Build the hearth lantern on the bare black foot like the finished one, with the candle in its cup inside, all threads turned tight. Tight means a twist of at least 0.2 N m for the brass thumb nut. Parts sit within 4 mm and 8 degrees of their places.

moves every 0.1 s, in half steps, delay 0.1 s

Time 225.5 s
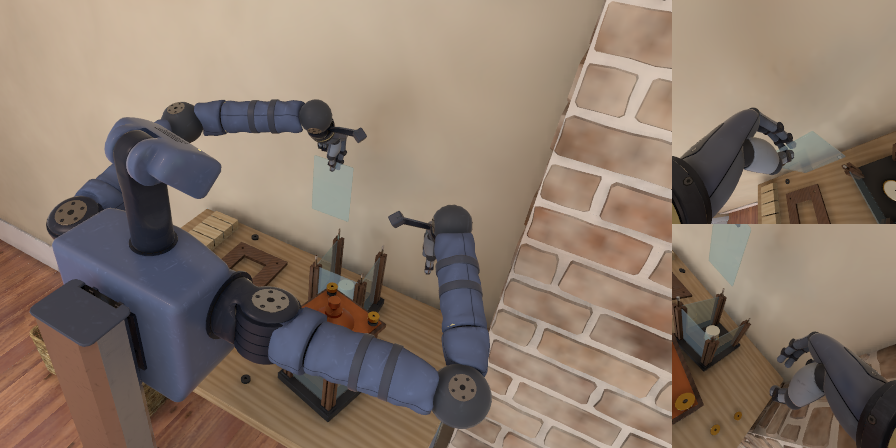C538 R563700480501600505519495598038t515521624i524573626m506574626r490540566l479539559e558680378 L514689551498600509462508408000t516460624i526449624m508447625r490457556l480462554e428656532

L576508447501498498500e578502441
L561520458501498498500
L541532471
L520540487
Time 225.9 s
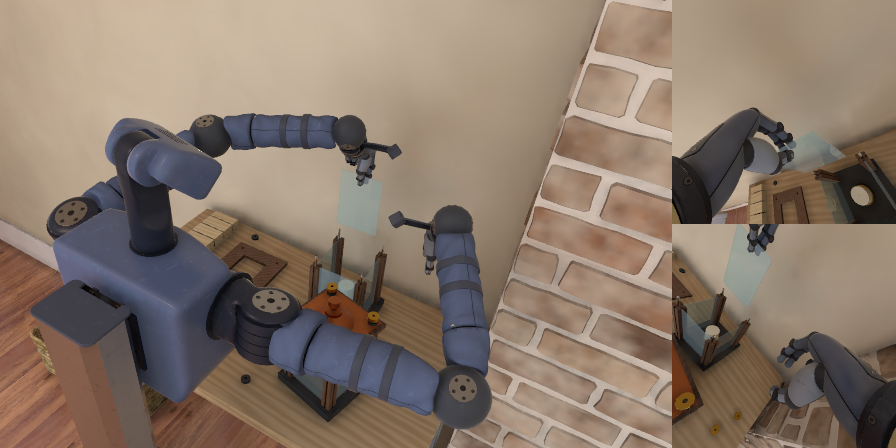C538 R564700480501600505519495598038t515521624i524573626m506574626r490540566l479539559e558680379 L528691542498600509463508407000t516460624i526449624m508447625r490457556l480462554e440657523

L505542496
L498532499
L497520500
L498510499
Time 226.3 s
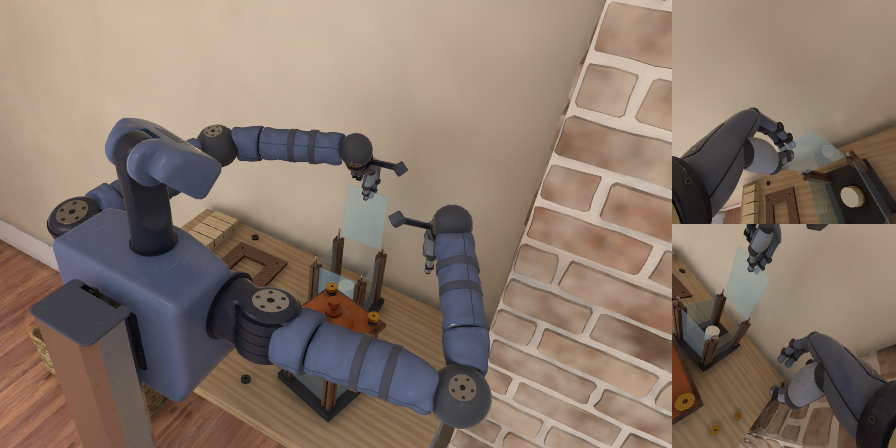C538 R563700480501600505519495598038t515521624i524573626m506574626r490540566l479539559e558680379 L531699540498600510463508407000t516460624i526449624m508447625r490457556l480462554e442661522

hold
L500500500
hold
hold
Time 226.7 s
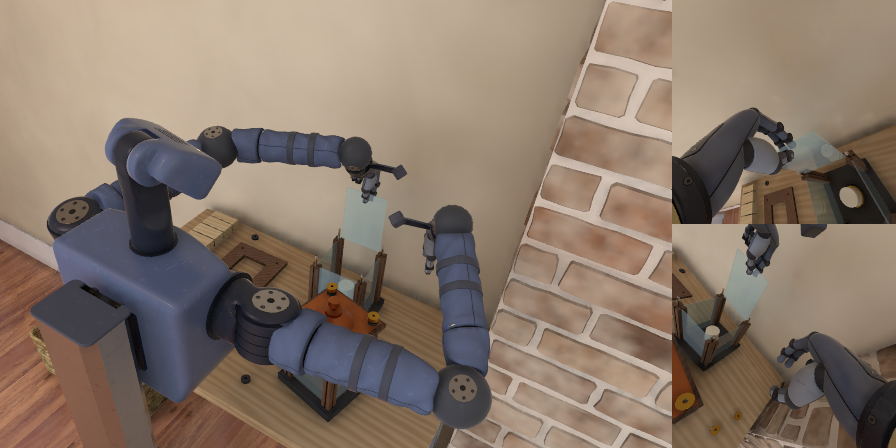C538 R563700480501600505519495598038t515521624i524573626m506574626r490540566l479539559e558680379 L531701540498600510463508407000t516460624i526449624m508447625r490457556l480462554e442662523

hold
hold
hold
hold
hold
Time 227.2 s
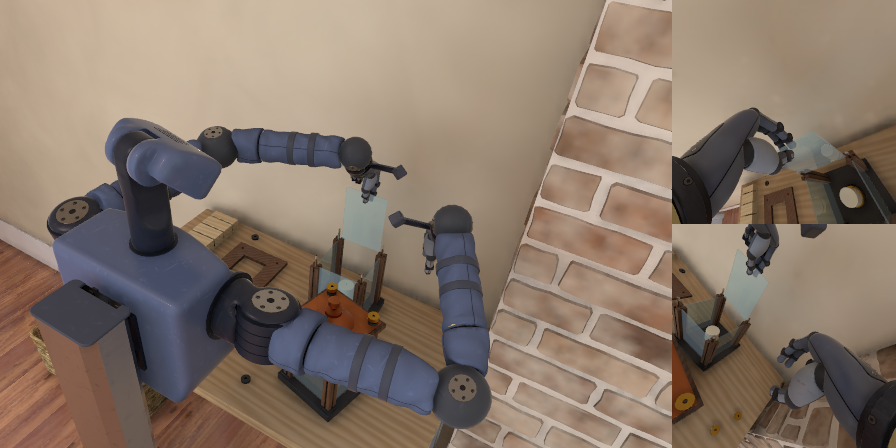C538 R563700480501600505519495598038t515521624i524573626m506574626r490540566l479539559e558680379 L531701540498600510463508407000t516460624i526449624m508447625r490457556l480462554e442662523

L497500500
L498502499
L498502499
L498502499
hold
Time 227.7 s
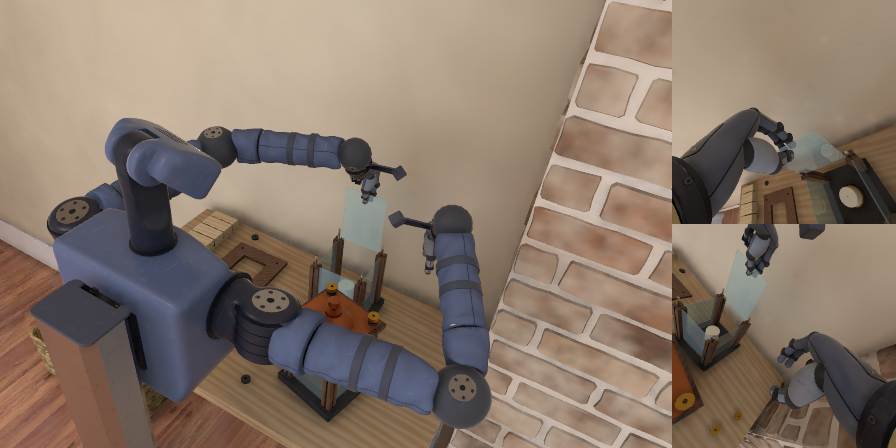C538 R563700480501600505519495598038t515521624i524573626m506574626r490540566l479539559e558680379 L531701540498600510463508407000t516460624i526449624m508447625r490457556l480462554e442662523

L497500500
hold
hold
hold
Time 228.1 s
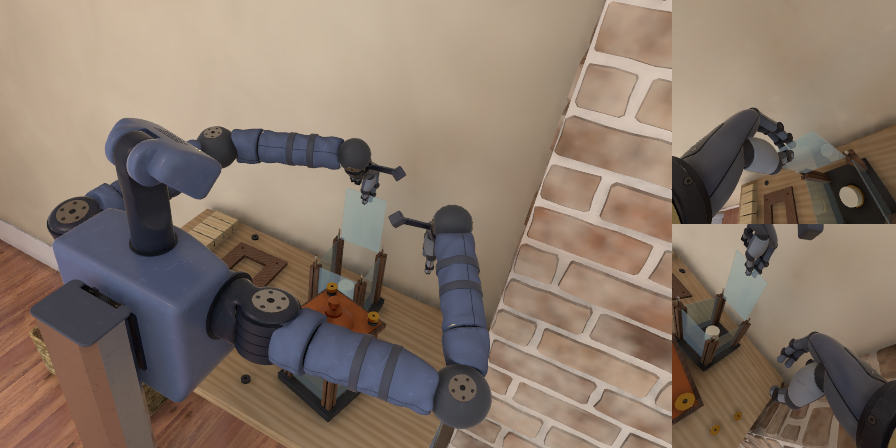C538 R563700480501600505519495598038t515521624i524573626m506574626r490540566l479539559e558680379 L531702540498600510463508407000t516460624i526449624m508447625r490457556l480462554e442663523

hold
hold
hold
hold
hold
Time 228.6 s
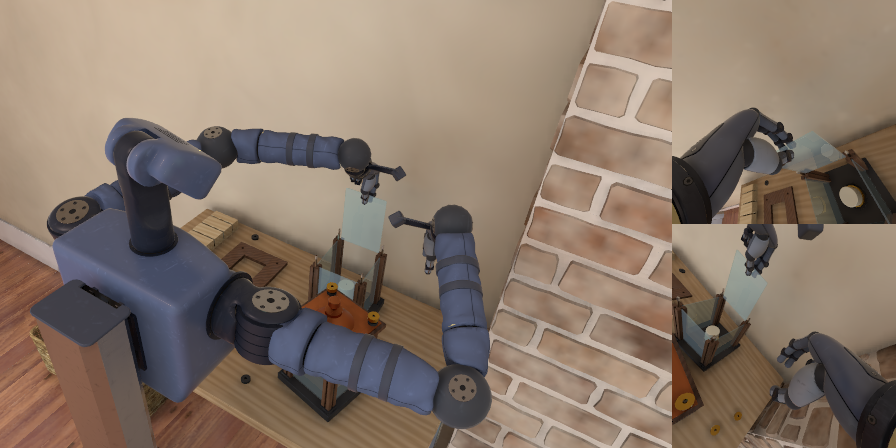C538 R563700480501600505519495598038t515521624i524573626m506574626r490540566l479539559e558680379 L531702540498600510463508407000t516460624i526449624m508447625r490457556l480462554e442663523

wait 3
L498500499
hold
L500502500
L500502500
L500504500
hold
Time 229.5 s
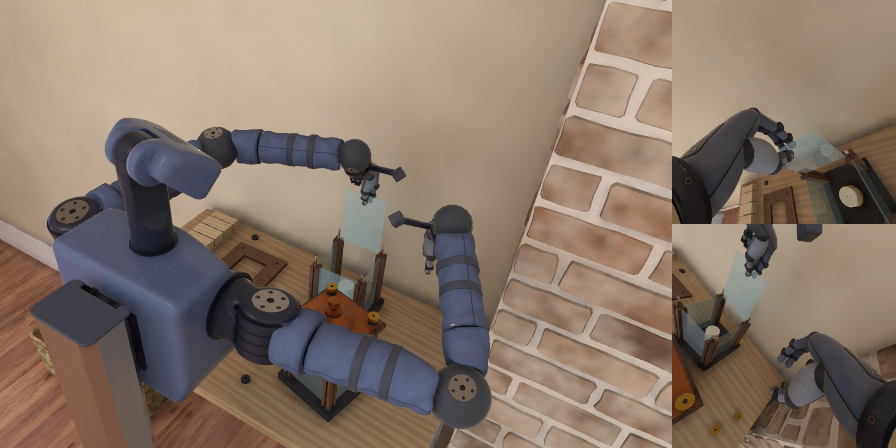C538 R563700480501600505519495598038t515521624i524573626m506574626r490540566l479539559e558680379 L531702540498600510463508407000t516460624i526449624m508447625r490457556l480462554e442663523

L497502500
L497502500
hold
L500500500
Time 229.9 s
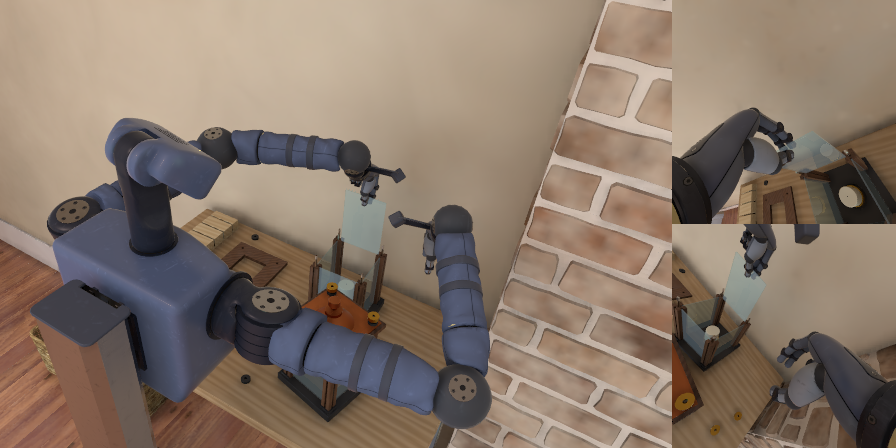C538 R563700480501600505519495598038t515521624i524573626m506574626r490540566l479539559e558680379 L530703540498600510463508407000t516460624i526449624m508447625r490457556l480462554e442663524

hold
hold
hold
hold
L498504499
